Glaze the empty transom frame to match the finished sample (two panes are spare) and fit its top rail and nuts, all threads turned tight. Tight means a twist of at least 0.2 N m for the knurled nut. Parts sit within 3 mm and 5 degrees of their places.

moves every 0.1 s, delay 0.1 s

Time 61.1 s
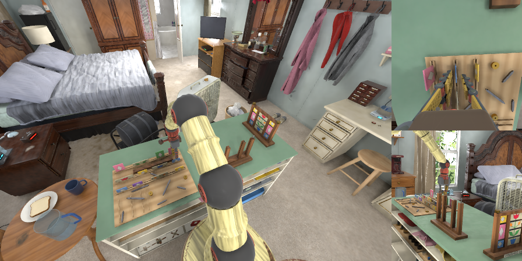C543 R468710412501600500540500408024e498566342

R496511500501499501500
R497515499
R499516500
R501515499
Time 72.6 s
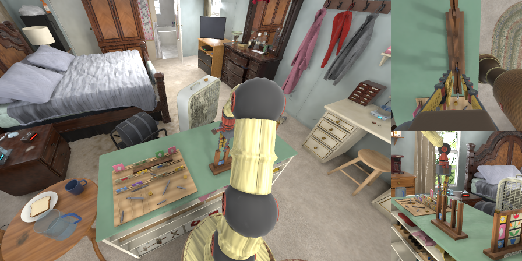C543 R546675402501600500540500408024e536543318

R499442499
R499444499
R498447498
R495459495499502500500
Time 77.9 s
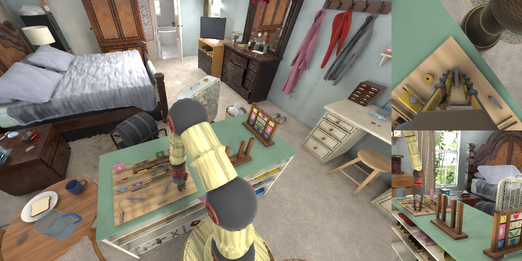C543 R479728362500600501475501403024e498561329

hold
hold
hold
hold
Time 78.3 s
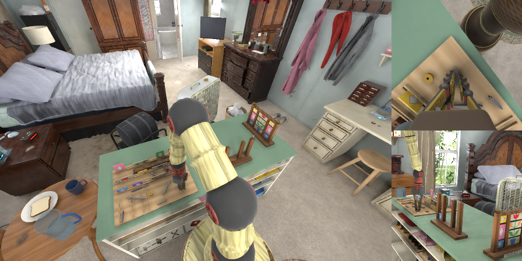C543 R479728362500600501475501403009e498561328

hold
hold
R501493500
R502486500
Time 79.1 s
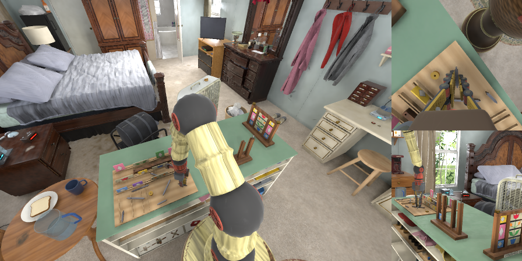C543 R482718364500600501478501402008e502555324

R531458517499492497500
R534459520499491497500
R536459522499490497500
R537459522499490497500
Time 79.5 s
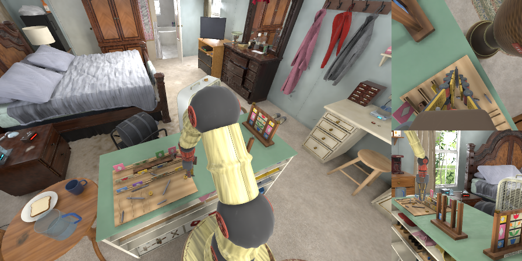C543 R495701372502600501490501400008e513546316

R537459521500490496500
R537459521500489496500
R537459521500489496500
R537459522500490497500
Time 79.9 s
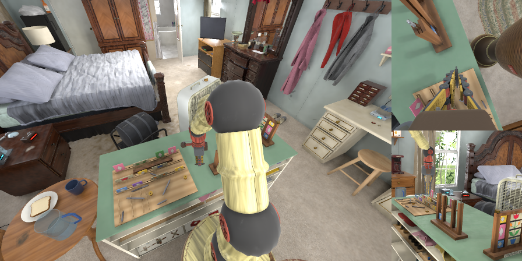C543 R510684381506600501506501400008e521540309

R537459522500490497500
R537460522500489496500
R538463523501489496500
R540467523501489496500
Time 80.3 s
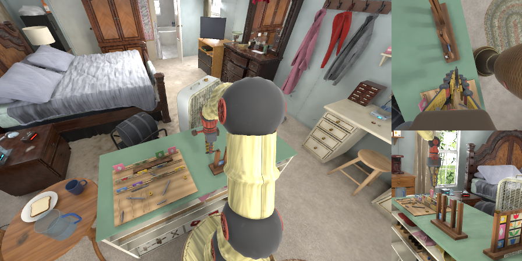C543 R526667390509600502521500402008e526536304

R539474522501489497500
R536485521501490497500
R529501517501492497500
R522514512501494497500
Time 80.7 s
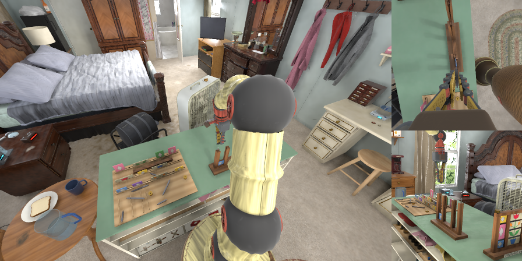C543 R541659400512599505535500406008e530536305

R512524506501496498500
R505528502
R501523499
R500515498
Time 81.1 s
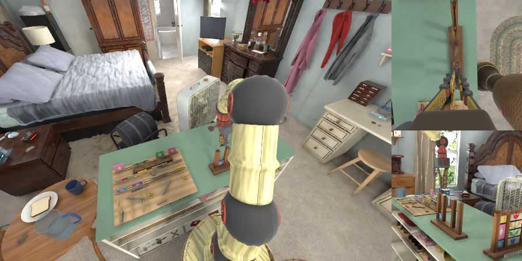C543 R546669402514599506539500408008e532539312

R500506498
hold
hold
hold
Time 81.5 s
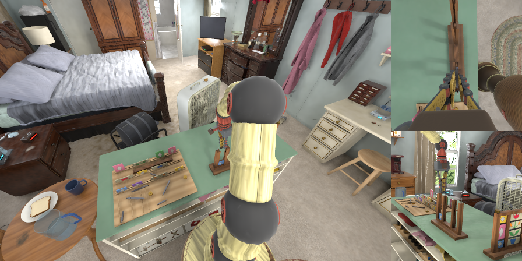C543 R546672402514599506540500408008e532540314

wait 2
R499498498
hold
R499498498
hold
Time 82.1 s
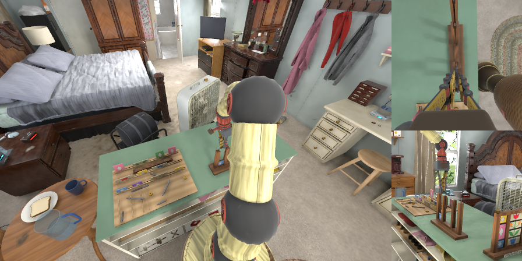C543 R546672402514599506540500408008e532540314

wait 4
R500501497
R499504497500499499500
R499505497
R499504498
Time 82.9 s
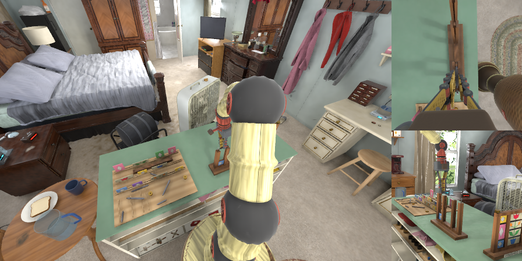C543 R546674402514599506540500408008e532541314

R500504498
R500505499
R500503498
R499500498500500501500
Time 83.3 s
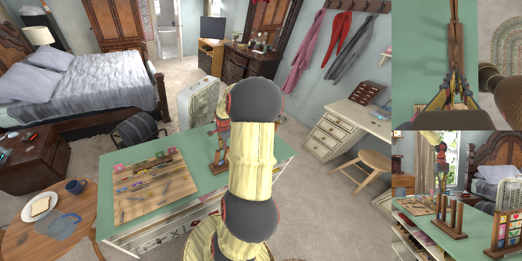C543 R546676402515599506540500408008e532541316

R499499498499500504500
R500501499497500508500
R501503500496500510500
R501505499496500508500
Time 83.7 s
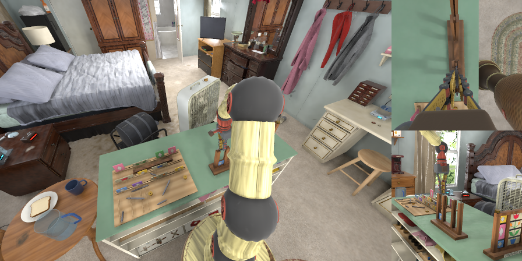C543 R546677402509600504540500408008e533542317

R501509499498500505500
R500516499
R500527499
R500536499
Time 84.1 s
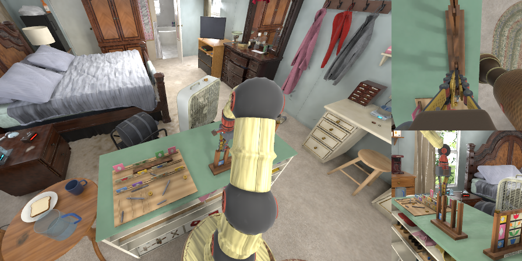C543 R546682402500600500540500408008e536545322

R500542499
R500543499
R500537499
R500529499
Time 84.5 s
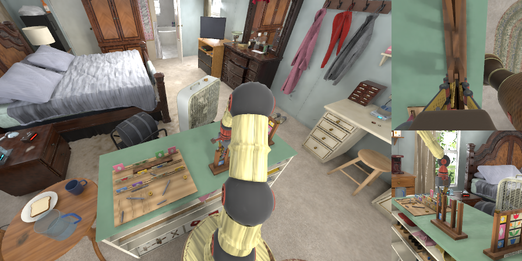C543 R546700402500600500540500408008e537552332

R500520499
R500514498
R500507498
hold
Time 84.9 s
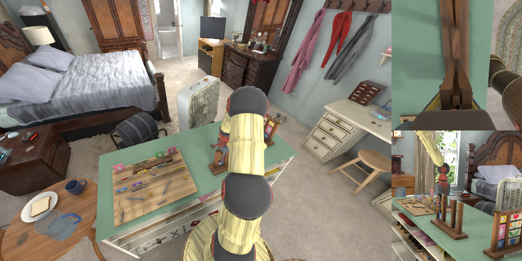C543 R546710402500600500540500408008e538558337

R500498499
hold
R500498499500500500516
hold
hold
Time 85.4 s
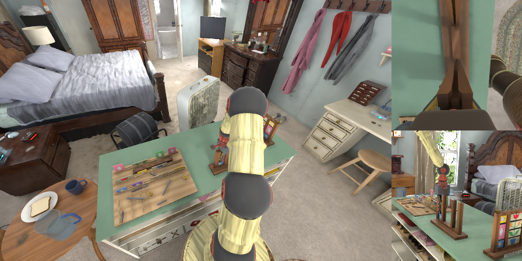C543 R546711402500600500540500408008e538558338

hold
hold
hold
hold
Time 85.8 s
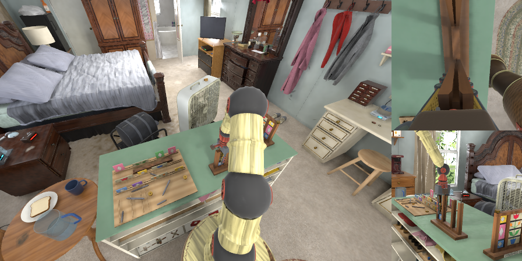C543 R546711402500600500540500408024e538558338

hold
R500493498
R500487498
R500477499
R500467499
R500456499
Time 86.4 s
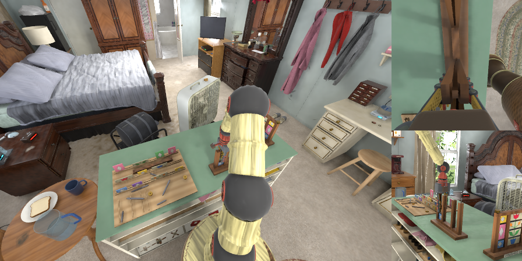C543 R546706402500600501540500408024e538555335

R499449498
R499444498
R500443498
R500442499
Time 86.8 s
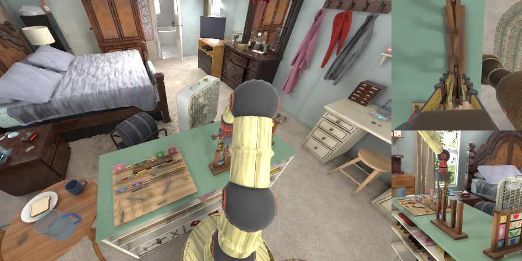C543 R546686402501600501540501408024e536546323

R499443499
R497446500
R495451501
R488464502
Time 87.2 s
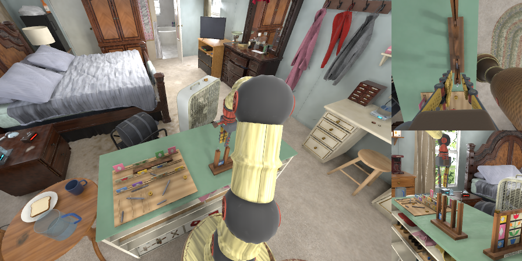C543 R546663402501600501540501408024e535539312

R480478505
R471496508
R464510511
R459522512
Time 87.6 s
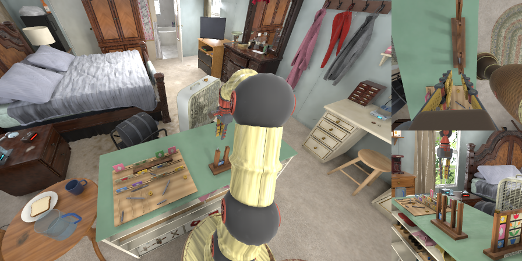C543 R538653405501600501540500408024e532537310

R456526513
R455528513
R455528512
R455528513
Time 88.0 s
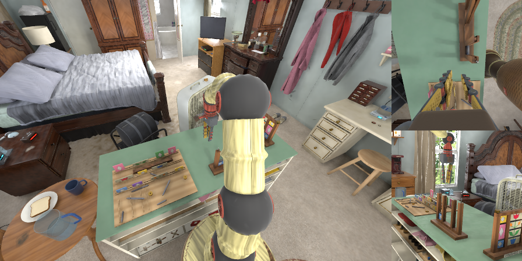C543 R520664411501600500540499408024e526542319

R454528513
R454529514
R454529513
R454529513
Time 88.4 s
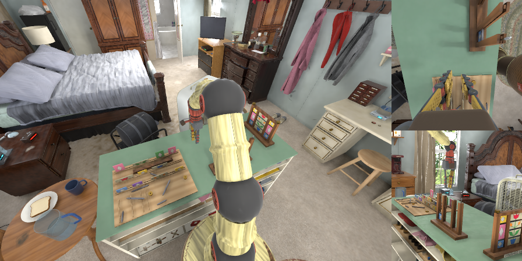C543 R501677417501600500540499408024e518550330

R455528514
R455528514
R455528513
R455528513
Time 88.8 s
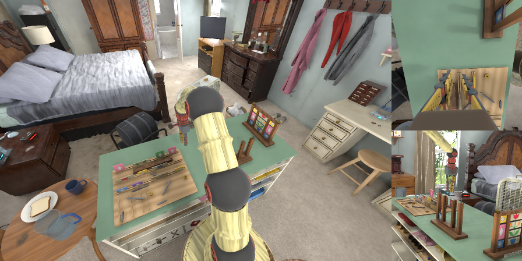C543 R482690424501600500540499408024e508560340

R457526513
R464522511
R471517508
R481511505
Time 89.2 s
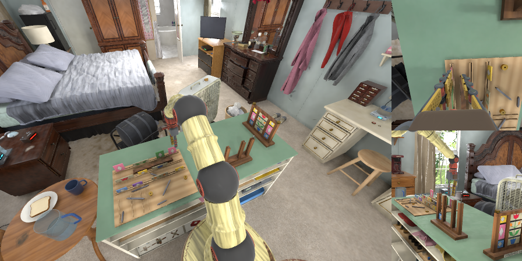C543 R464701429501600500540499408024e498572348

R488506503
R495502501
hold
hold
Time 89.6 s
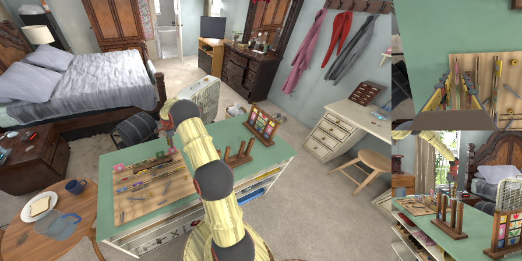C543 R458705431501600500540500408024e494576350

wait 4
R501498499
hold
hold
hold
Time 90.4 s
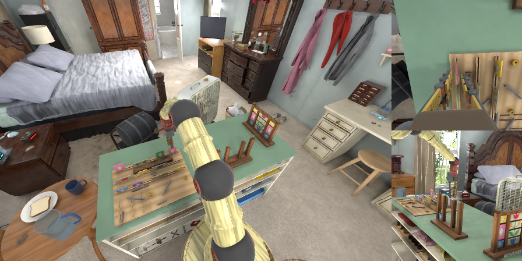C543 R458705431500600501540501408024e494576350

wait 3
R501505498
R501512498
R501517498
R500514499
R501508499
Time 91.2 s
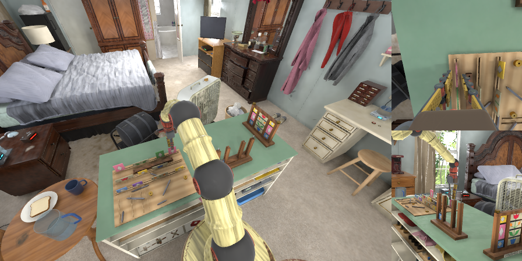C543 R458710431500600501540500408024e494578352

hold
hold
R500498498501500500476
hold
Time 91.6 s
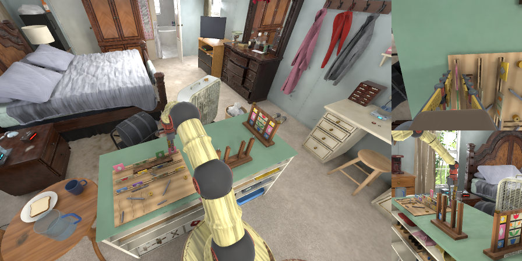C543 R459712431500600501540501408024e493580352

hold
hold
hold
hold
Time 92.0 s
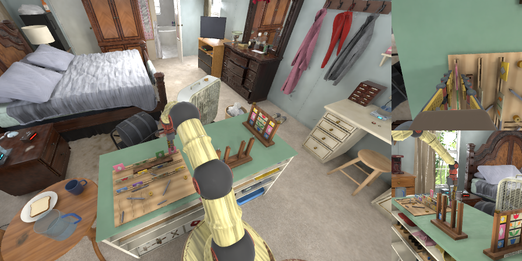C543 R458713431500600501540501408015e493580352

hold
hold
hold
hold
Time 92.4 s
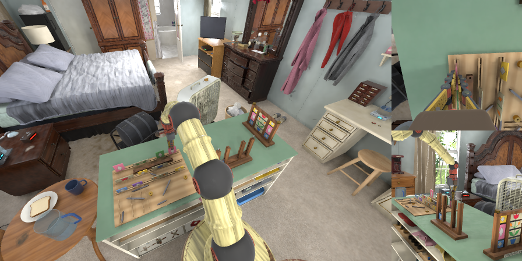C543 R458713431500600501540501408003e493580352

R500492499
R501486499
R502477498
R505470497
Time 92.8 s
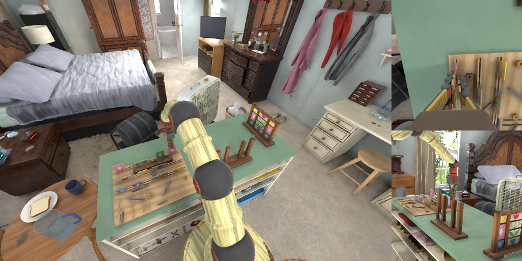C543 R459709431500600502540501408003e494578351

R511462495
R519459492
R529459489500500498500
R537462486
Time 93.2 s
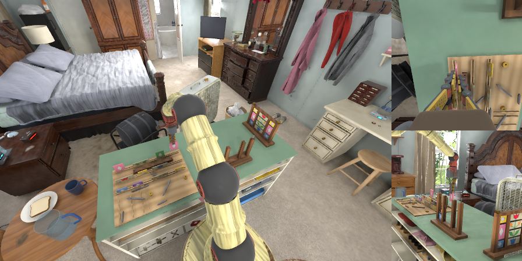C543 R464694429500600502540502408003e498569346

R542466484500500497500
R545468483
R547469483500500497500
R548469483500500497500
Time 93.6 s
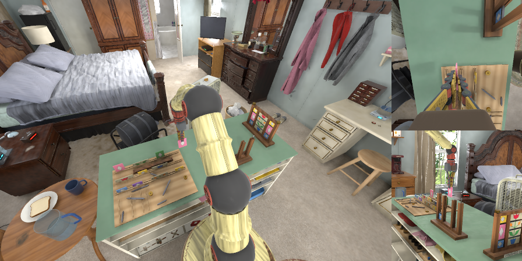C543 R482680423503600503540502408003e507556336

R547469483500500497500
R547468483500500497500
R547468483500500497500
R547469483500500496500
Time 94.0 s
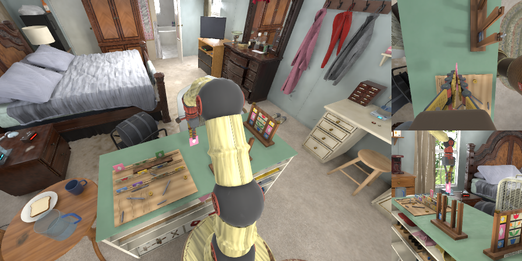C543 R502667416506600504540501408003e517546325

R547469482500500496500
R546468482500501497500
R546468483501501497500
R547469483500500497500
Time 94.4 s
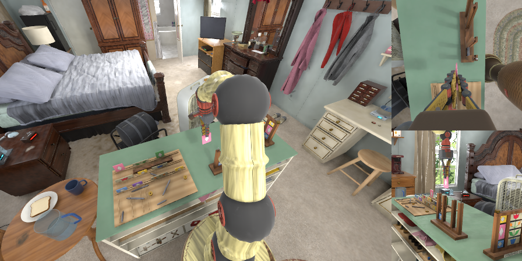C543 R521654409509599505540501408003e525539313

R544475484500500497500
R539483486500500497500
R531497488
R523509491500500498500
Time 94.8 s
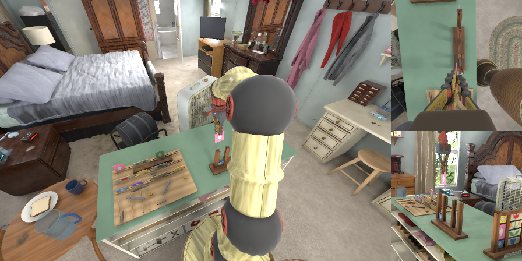C543 R539646404512599506540500408003e529535303

R514519494
R507523496
R503519497
R501512498
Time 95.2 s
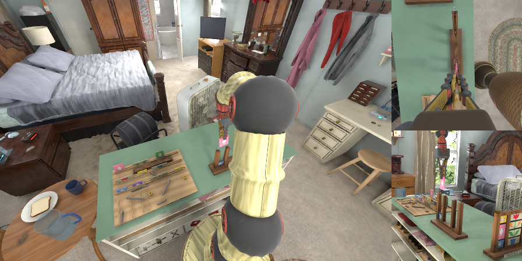C543 R544654402514599505540499408003e531536304

R500505498
hold
hold
hold
